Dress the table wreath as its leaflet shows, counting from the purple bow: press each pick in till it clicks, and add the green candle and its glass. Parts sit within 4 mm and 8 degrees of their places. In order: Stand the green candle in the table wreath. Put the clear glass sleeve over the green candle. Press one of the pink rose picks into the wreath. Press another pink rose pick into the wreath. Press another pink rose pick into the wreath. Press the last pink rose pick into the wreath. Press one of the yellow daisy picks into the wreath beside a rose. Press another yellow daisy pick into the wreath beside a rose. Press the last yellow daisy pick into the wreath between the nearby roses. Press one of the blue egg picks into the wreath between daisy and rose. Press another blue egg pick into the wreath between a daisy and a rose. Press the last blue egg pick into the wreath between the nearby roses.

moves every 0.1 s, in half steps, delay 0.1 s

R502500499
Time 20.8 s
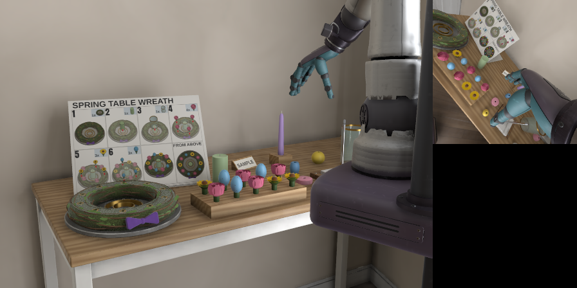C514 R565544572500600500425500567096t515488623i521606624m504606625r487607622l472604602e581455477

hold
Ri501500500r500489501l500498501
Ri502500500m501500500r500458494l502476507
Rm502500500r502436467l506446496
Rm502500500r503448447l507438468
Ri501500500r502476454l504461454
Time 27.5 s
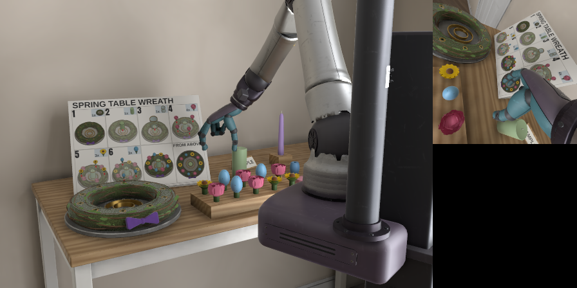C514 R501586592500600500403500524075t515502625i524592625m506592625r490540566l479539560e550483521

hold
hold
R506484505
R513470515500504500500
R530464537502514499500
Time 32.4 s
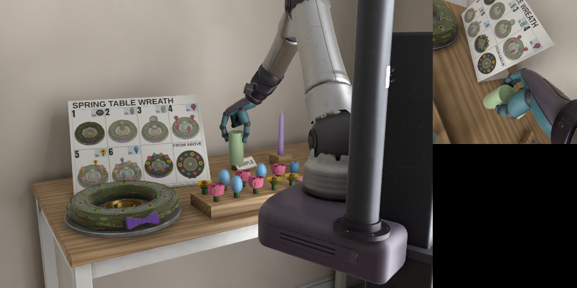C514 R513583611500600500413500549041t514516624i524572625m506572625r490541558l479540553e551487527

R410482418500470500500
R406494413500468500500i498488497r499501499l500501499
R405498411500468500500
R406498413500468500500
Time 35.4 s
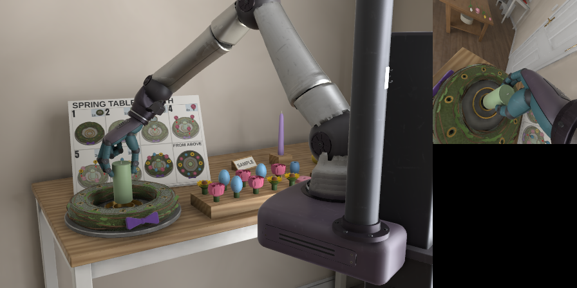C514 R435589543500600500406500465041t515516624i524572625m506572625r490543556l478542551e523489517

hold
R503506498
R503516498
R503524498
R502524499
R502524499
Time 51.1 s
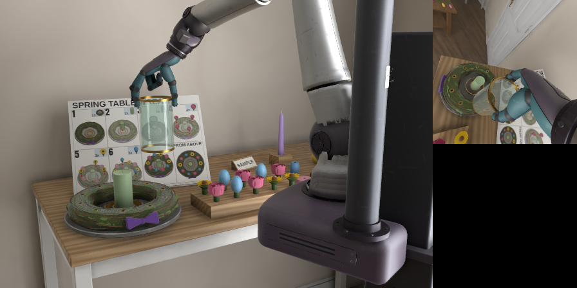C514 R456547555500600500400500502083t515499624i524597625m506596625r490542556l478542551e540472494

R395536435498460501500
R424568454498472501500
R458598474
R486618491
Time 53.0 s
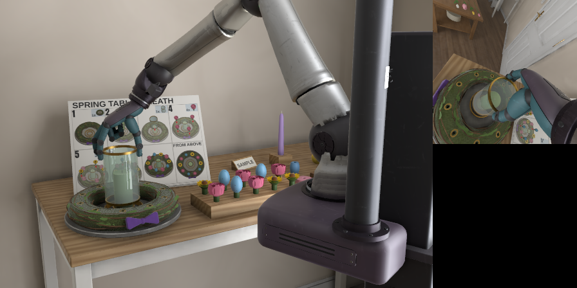C514 R436578543500600501403500477083t515499624i524597625m506596625r490542556l478542551e524482508

R503508500
R504518502
R504526502
R504526502
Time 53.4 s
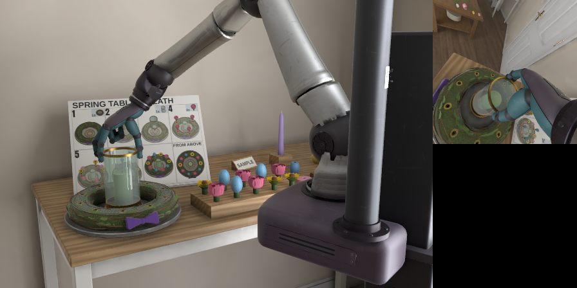C514 R436580543500600501403500477083t515499624i524597625m506596625r490542556l478542551e524483509

R504524499
R504522499
R503514500
hold
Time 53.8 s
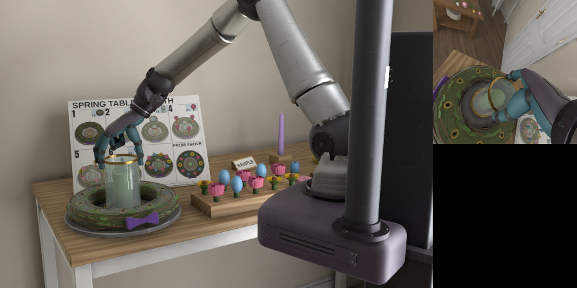C514 R436584544500600501403500477083t515499624i524597625m506596625r490542556l478542551e523484511

R502500499
hold
hold
Rt500512501i499494501m501494500
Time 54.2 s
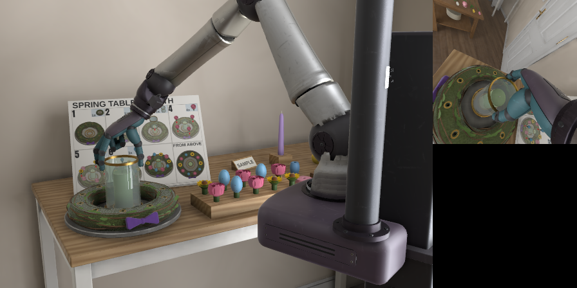C514 R436585544500600501403500477084t515498624i524597625m506596625r490542556l478542551e523485511

R503498500t500501500i500500501m500500501
Rt500498500i500502500m500502500
R503494500t500496500i500504500m500504500
R502476499t500490499i500508499m500510500r500499502l500499501
R502454499t500490498i500508498m500508500r500497503l500500503
R502440499t500494499i500504499r500499506l500499504
R503440500t500499500r500499504
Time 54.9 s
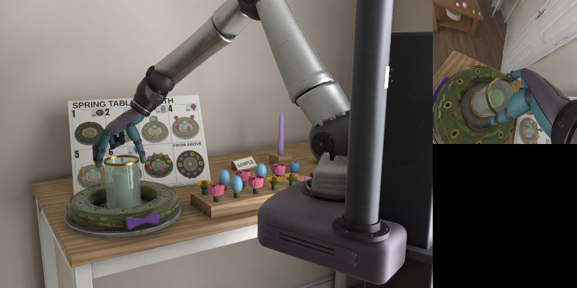C514 R436582544500600500403500477096t515488623i524605624m506605626r490541558l478541552e524484510

R503458500r500500503l501498505
Rr500500502l501498503
Rr500500502l501499503
Rr500500502l500500502
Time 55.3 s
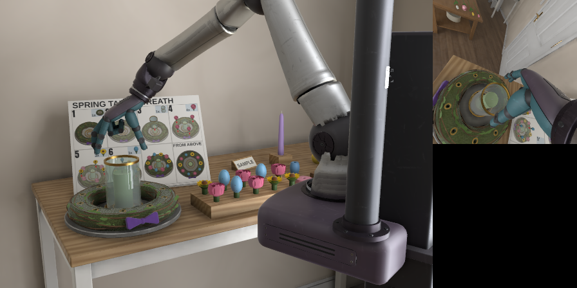C514 R436574544500600501403500477096t515487623i524606624m506606626r490540562l479539558e525481507

Rr500500502
Rr500500502l500500501
hold
R513494501500502500500t500512502i500484502m500488500e503494490
R532484499500506500500e516484481
R562478497500510500500t500514501i500486501m500489500e537472470
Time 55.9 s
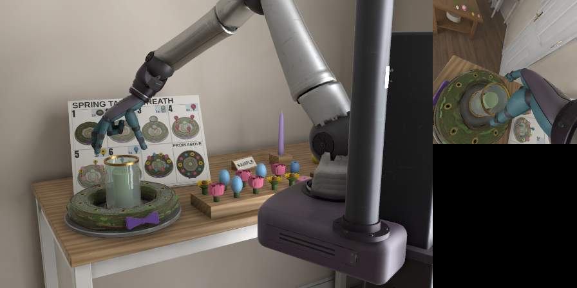C514 R436574544500600501403500477096t515489623i524603625m506604626r490540565l479539560e526481507

R592478497500516500500i500492499m500489500e560462461
R618486498500518500500i500498500m500495500e572460452
R629490497500520500500i500497500m500495500
R634496496498522501500t500502498m500497500
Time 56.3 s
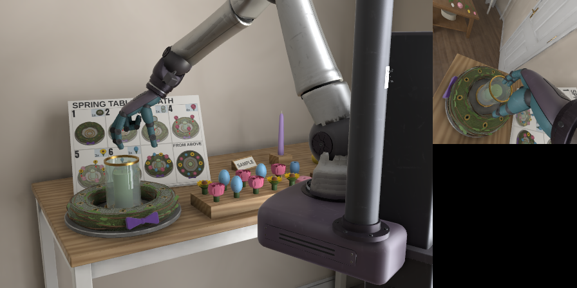C514 R449571543500600501401500485069t515504626i524587626m506589626r490540565l479539560e534475500

R632498494498522501500t500497500
R632506494499522498500t500506500i499494499m500493499r500501499l500500498
R631516496499522498500t500503500i500500499m500499500r500500501l501500500
R626532496499520498500t500512500i500497500m500496500r500501499l500500499
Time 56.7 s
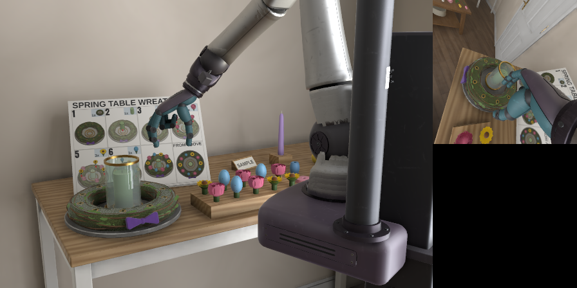C514 R472570543499600500400499498067t515504625i524585626m506585625r490540565l479539559e546470490

R619552497500518500500t500499500i500502500m500502500r500500501l500500501
R599572497500514500500t500499500i500502500
R572590497
R543590498499504498500
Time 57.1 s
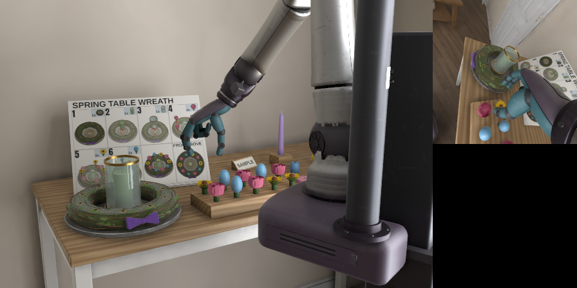C514 R492578542499600500400499509061t515509625i524584625m506584625r490540566l478539559e552468485

R520574500
R507548500
hold
R502508499
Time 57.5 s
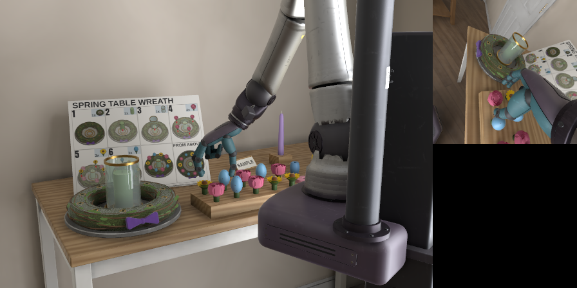C514 R498592542500600500401500511063t515508625i524586625m506585625r490540566l478539560e550470495

hold
hold
hold
R502514499t500504499i500494500m500495500
R499528498
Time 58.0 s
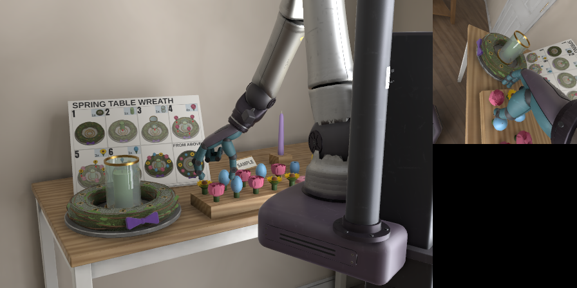C514 R498593542500600500401500511063t515508625i524586625m506585625r490540566l478539560e549471496

R499540498t500504500m500495500
R500538500t500505500i500495500m500495500
R502526499t500505500i500495500m500495500
Ri500495500m500495500
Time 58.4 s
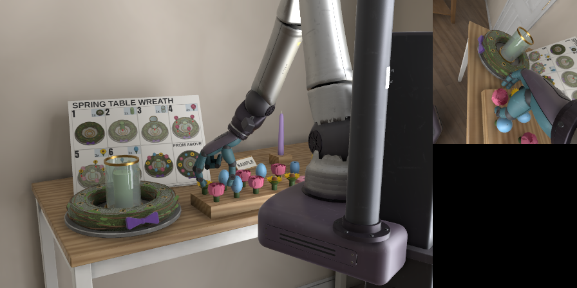C514 R497598542500600500401500511052t515513624i524579625m506579625r490540566l478539560e548473501

Rt500504500i500495500m500495500
Rt500504500i500495500m500495500
Rt500504500i500496500m500495500
Rt500504500i500496500m500495500
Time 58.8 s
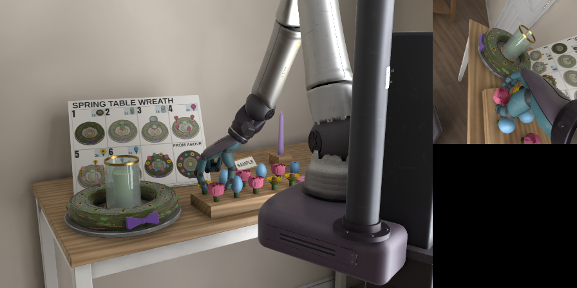C514 R497600542500600500401500511040t515518624i524573625m506573625r490540566l478539560e548473503

Rt499500500i500496500m500495500
Rt500499500i500496500m500501500
Rt500505499i500499500m500498499
R502496499t501515498i499497499m500495498r500500498l501500498
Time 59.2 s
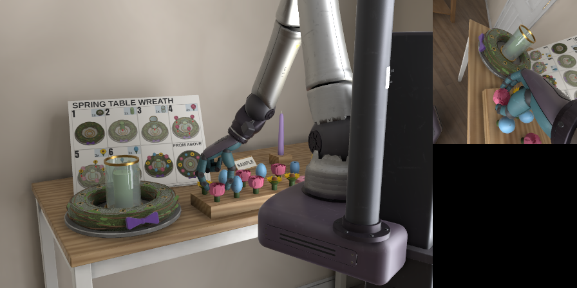C514 R497600542500600500401500511037t515518624i524569625m506569626r490540566l478539560e548473503

R502484499t502521496i499494498m500491497r500500497
R502470499t501515497m500493497l501500497
R502460499t501515497i499492498m500491497r500500497
R502454499r500500497l501500497
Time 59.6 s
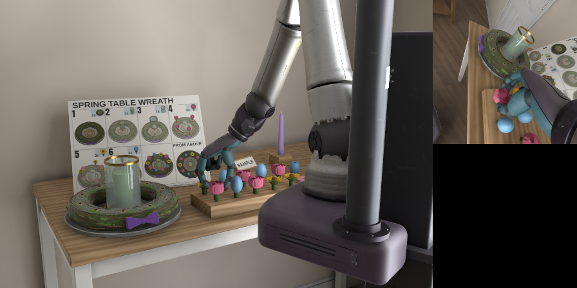C514 R497598542500600500401500511034t515521624i524570625m506570625r491540563l479539557e548472501

R495442496t501516497
R485432493500498500500t501517497r499500497l500500498
R471436484500486500500t501517496i499492498r499500497l500500498
R457450479500472500500t501518496i499491498l500500498
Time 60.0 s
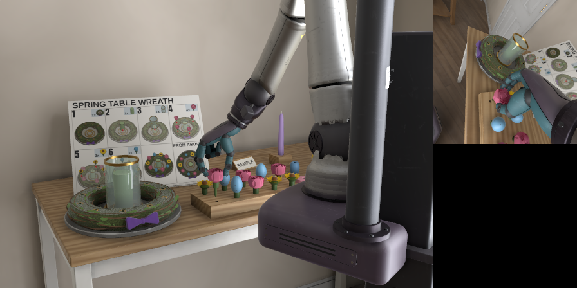C514 R496589542500600500401500511034t515521624i524569625m506569625r491540560l480539555e550470492

R444466474500462500500m500490497r500501498l500501498
R438476473500458500500r500501498
R436484470500456500500t501519495l500501499
R435490469500456500500r500501499l500501499
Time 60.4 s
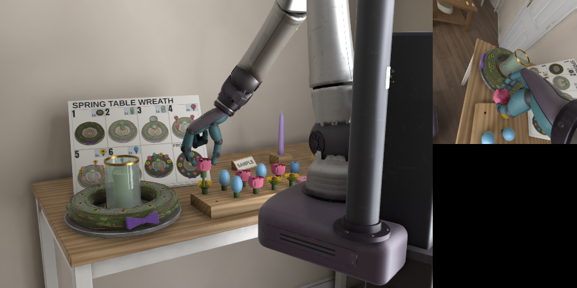C514 R488581538500600500400500492034t515521624i524569625m507569625r490540558l479540552e550469490

R435496469500456500500t501520495i499490498
R433498470500456500500m499489497r500502499l500501499
R434500471498456501500
R433500470498456501500t501521495
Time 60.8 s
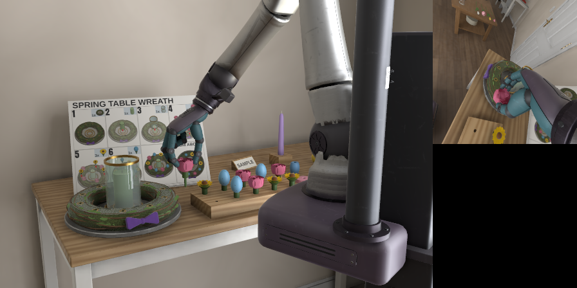C514 R476580533501600500406501466034t515521624i524569625m507570625r490541557l478541551e545471495

R436502470498456501500
R435504469501456502500
R436510470501456502500
R440516472501460502500
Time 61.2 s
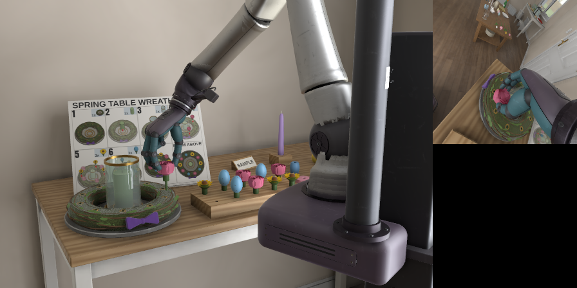C514 R464581528500600500418500443033t515521624i524569625m506569625r490543556l478542551e538475502

R457526479500472500500
R479532488
R494524495
hold
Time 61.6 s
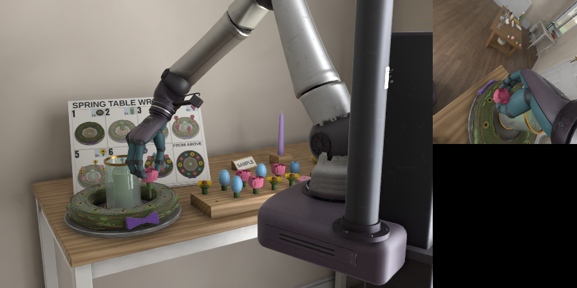C514 R456585524500600500430501428033t515521624i524569625m506569625r490543556l478542551e531479507

hold
R503500500
hold
Rt502526493i498487497m500486495
R502502499t504539485i497480494m500480492
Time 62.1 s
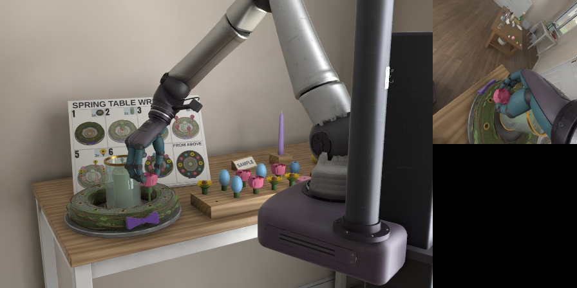C514 R456587524500600500430500428033t515521624i524569625m506569625r490543556l478542551e530480508

R500506500t505544481i497478492m499478490e490502500
R500514500t505545481i497477492m499477490
R502522499m499476490
R502532499i497476492
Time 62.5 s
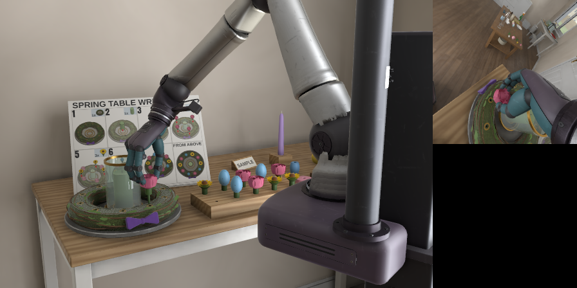C514 R455588524500600500430500428032t515522624i524568625m506569625r490543556l478542551e529480508

R503536500
R503540500t505546480i496477492
R503540500
R502536499
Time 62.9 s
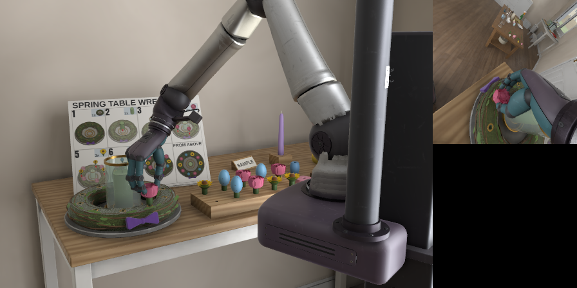C514 R455595524500600500430500428032t515521624i525568625m508569626r490543556l478542551e527483511

R503530500
R503530500
R503528500
hold
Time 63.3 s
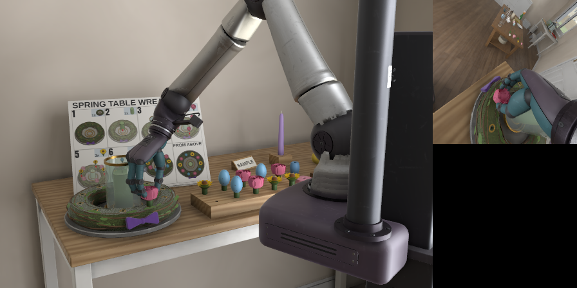C514 R455596523499600501430500428032t515521624i525567625m508568625r490543556l478542551e526484513

hold
R503514500
R503500500
R503494500
R501492502
R501492502
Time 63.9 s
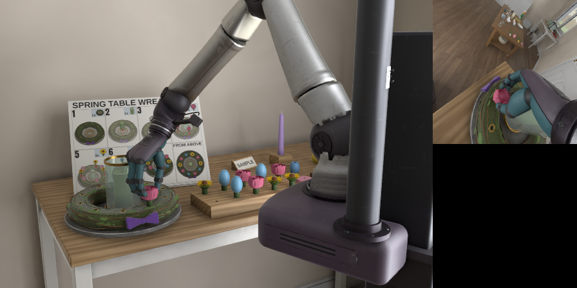C514 R456596523500600501430500428032t515521624i525568625m508568625r490543556l478542551e527483512

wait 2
R502496499t503536487i497483494m498482492
Rt501513498i499494499m499494498
R501498502t500499500i500501500m500501500
R501494502t500497500i500503500m501503500
R503476500t500496500i500505500m501505500
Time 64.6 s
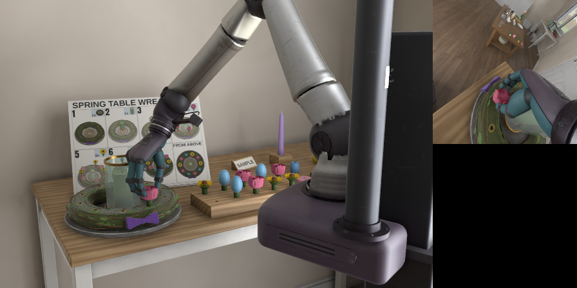C514 R455595523500600500430500428035t515520625i525569626m507570626r490543556l478542551e527483512

R506456501t500486499i500516499m500516499r500500503l500499504
R522444513500510500500i499518499m499515499r500499504l500499503
R543448531500522500500t500492500i499511500m499510500r500498507l501498506
R564462547500536500500m499503500r500499504l500499503
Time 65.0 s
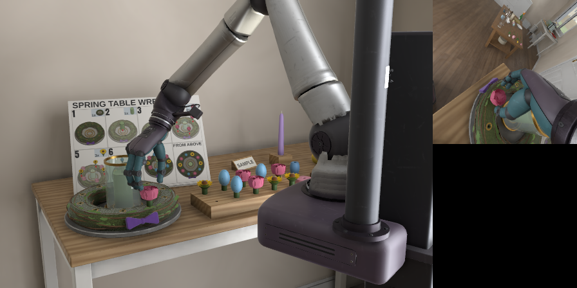C514 R456590524500600501430500429059t515509624i525583625m508583625r490542558l478541553e529481509

R577476558500542500500t500501500m499500500r499500504l500500503
R583488563500546500500i499499500r500500502l500500502
R583494563498548501500t500501500r500500502
R585496564500548500500r500500502
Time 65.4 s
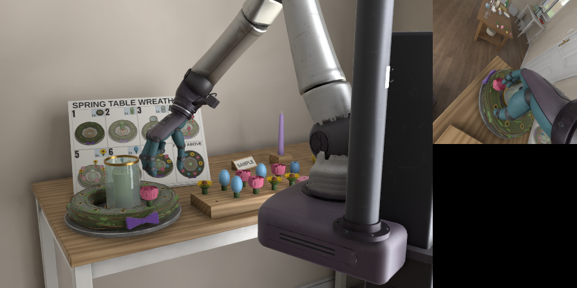C514 R468584533500600500415500447064t515507624i524586626m506586625r490541564l478540557e538476505

R585498562500548500500r500500502l501500501
R585498564500546500500r500499501e525488479
R583498563500546500500r500499501e521492482
R585500564500546500500
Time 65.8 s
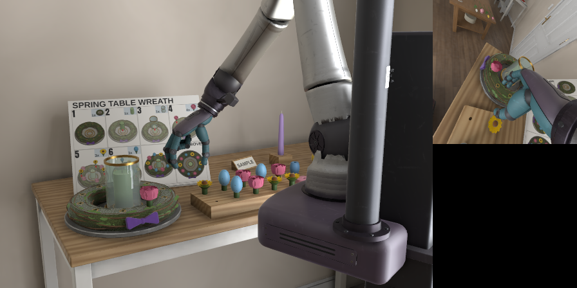C514 R482584544500600500404500473063t515508624i524586625m506586625r490541566l479540559e545473502

R583500563500548500500
R586502563500548500500l500499501
R585504562500548500500
R585506562500548500500
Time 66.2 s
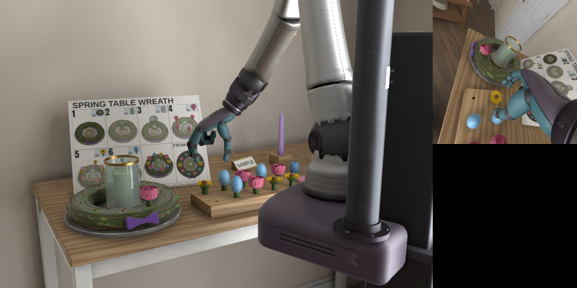C514 R496584555499600500400499501063t515508624i524586625m506586625r490540566l479539559e548472500

R583510563502546499500
R579518561502546499500
R573528555502544499500
R553536538500530500500
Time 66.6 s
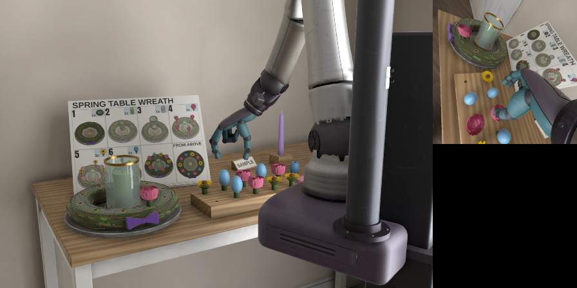C514 R510586566499600500404499529063t515508624i524586625m506586625r490540566l479539560e551472501

R530538520
R512528506500504500500
hold
hold
